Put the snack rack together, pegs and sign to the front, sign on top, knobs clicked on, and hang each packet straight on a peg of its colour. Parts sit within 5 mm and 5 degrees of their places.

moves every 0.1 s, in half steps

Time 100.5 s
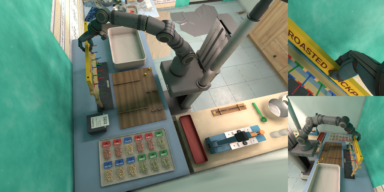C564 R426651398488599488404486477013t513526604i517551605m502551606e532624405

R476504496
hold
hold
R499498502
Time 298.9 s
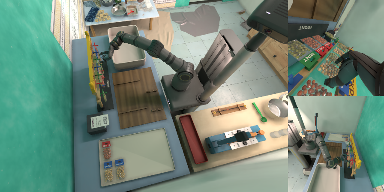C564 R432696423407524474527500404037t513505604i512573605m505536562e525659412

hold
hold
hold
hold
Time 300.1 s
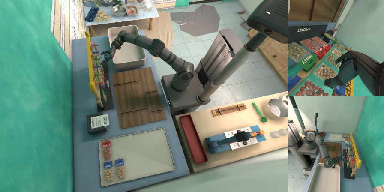C564 R436695423407525474526498404038t513505604i512574605m505536562e526656411

R567492444489512480500t500501500
R568496414484518470500
R569500387480520462500
R570504376478522458500
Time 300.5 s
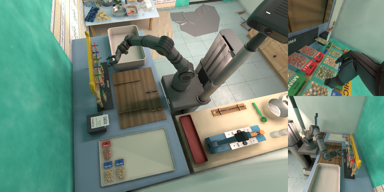C564 R447694410409537481515486402037t513505604i512574605m505536562e535643401

R569506373476522457500
R568506372476522457500
R567506374474522456500
R564506374476522457500
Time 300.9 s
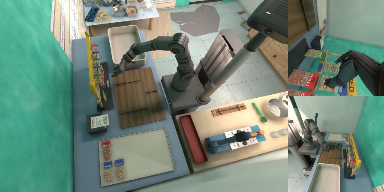C564 R458696390418555486498472404037t513505604i512574605m505536562e552632394

R561508375476522457500
R554510375476522457500
R545514376476522457500
R538516376475522459500
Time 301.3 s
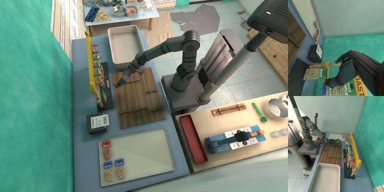C564 R468698370431572487478462410037t512505604i512574605m505536562e565627394

R530520378475524459500
R523524378475524459500
R514528379475524459500
R506532378475524459500
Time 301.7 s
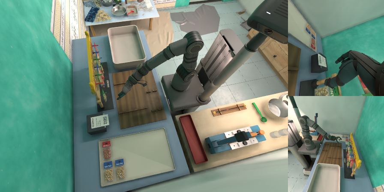C564 R472702350448584484457458420037t512505604i512574605m505536562e568627392

R498536378475524459500
R491538378474524460500
R483542379474524460500
R474546381474524460500
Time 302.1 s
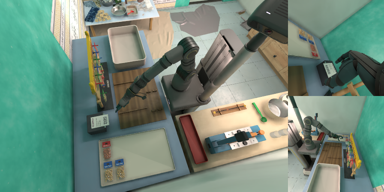C564 R471709330465591478437460433037t512505604i512574605m505536562e561629384

R466550380474524460500
R459554383474526460500e428552432
R454556382473526462500
R450558381473526462500
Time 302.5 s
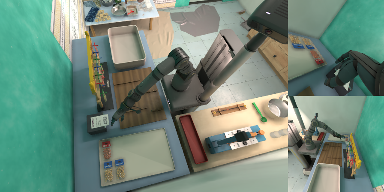C564 R466718310482593468421468448037t512505604i512574605m505536562e550636374

R449560383474526463500
R446560384474526463500
R446558384473526462500
R445556385473526462500
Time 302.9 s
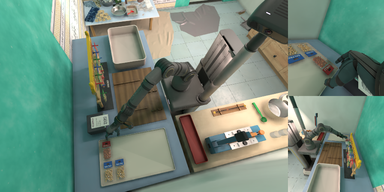C564 R459728290497590457409480464037t513505604i512574605m505536562e534651369

R444552390473526462500
R448548399475524466500
R456540422480520472500
R468532447485514480500
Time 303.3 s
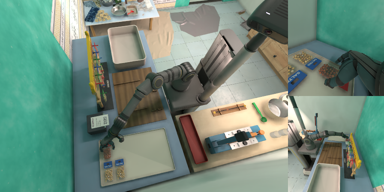C564 R452735273508584446403495478037t512505604i512574605m505536562e523675365

R480520472
R490510490495504497500
R495502497
hold
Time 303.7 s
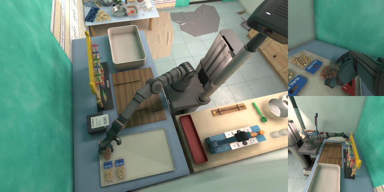C564 R451737270509582444402498480037t512505604i512574605m505536562e523684361

hold
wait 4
R499496504
hold
hold
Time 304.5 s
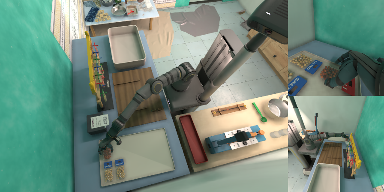C564 R450737271509582444402497480037t512505604i512574605m505536562e523684361

hold
hold
R499508502
R499520502498502499500
R497530501
